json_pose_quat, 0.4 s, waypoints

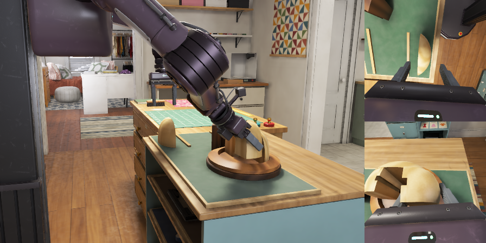R 542 -33 109, 74 9 -67, 12 -99 0, 68. L 375 384 179, 0 -12 -99, -100 0 0, 71. Base. Camera 51 -925 382, 29 94 -20, 96 -29 1
{"right": {"position": [0.542, -0.033, 0.109], "rotation": [0.023, -0.912, -0.056, -0.405], "gripper": 0.068}, "left": {"position": [0.375, 0.384, 0.179], "rotation": [0.040, 0.704, -0.708, 0.044], "gripper": 0.071}, "base": [0.000, 0.000, 0.000]}

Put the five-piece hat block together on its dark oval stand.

{"right": {"position": [0.554, -0.024, 0.099], "rotation": [-0.003, -0.913, 0.006, -0.408], "gripper": 0.058}, "left": {"position": [0.375, 0.385, 0.179]}}
